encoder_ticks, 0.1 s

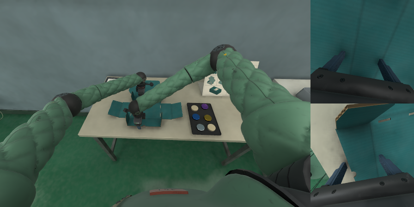R joints 85 23 -123 109 61 -63 22, 637 -12 807, 17 -5 -98, 95 -24 18, 90. L joints 67 10 -89 62 71 -77 -51, 891 -65 795, 0 0 -100, -97 25 0, 93. Torso joints 796. Base. Head -12 48. Camera 142 -18 1552, 65 -14 -75, -21 -98 0
3015,2312,652,3294,2737,1330,2302,90,2811,2167,1036,2756,2852,1176,1472,93,796,0,0,2048,1911,2594

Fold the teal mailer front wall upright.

3036,2316,653,3310,2696,1304,2328,90,2804,2166,1033,2752,2850,1182,1471,94,795,0,0,2048,1910,2594
